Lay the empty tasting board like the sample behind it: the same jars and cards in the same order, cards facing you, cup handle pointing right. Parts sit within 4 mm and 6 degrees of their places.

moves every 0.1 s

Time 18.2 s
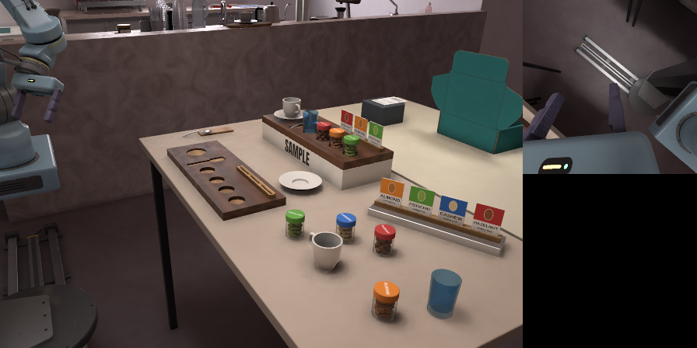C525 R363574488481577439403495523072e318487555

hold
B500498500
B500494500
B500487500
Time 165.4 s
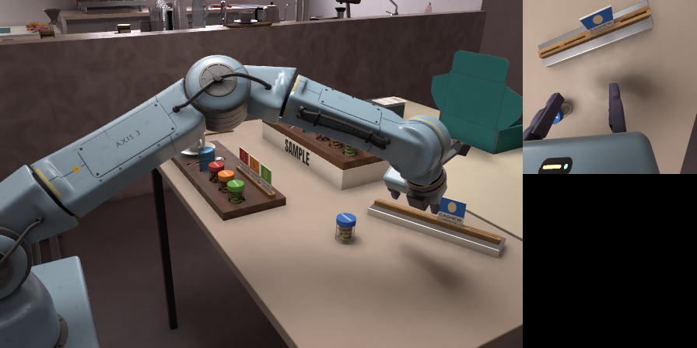C525 R580603438540582541571501430072e482546425

R490477486495504504500
R495489493497502503500
R498497498
hold
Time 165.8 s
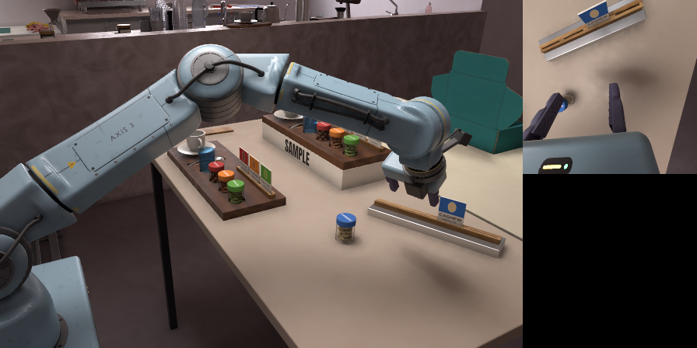C525 R578599435538585537570501428072e479542425

hold
hold
hold
hold
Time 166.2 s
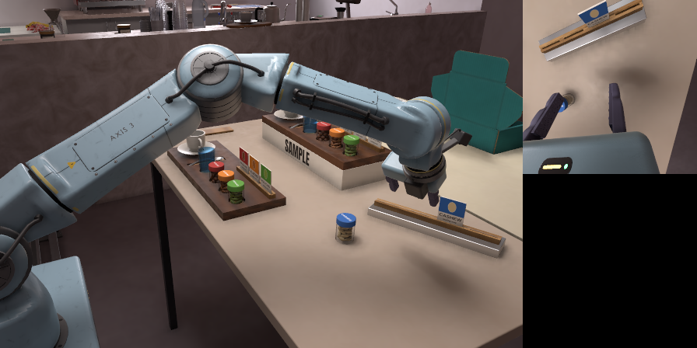C525 R578599435538585537570501428072e479542425

hold
hold
hold
hold
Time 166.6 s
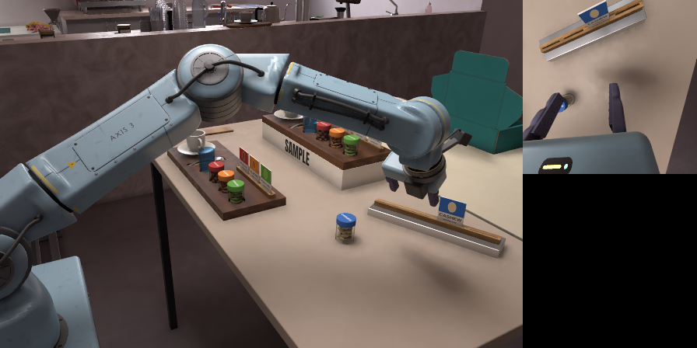C525 R578599436538585537570501428072e479542425

done
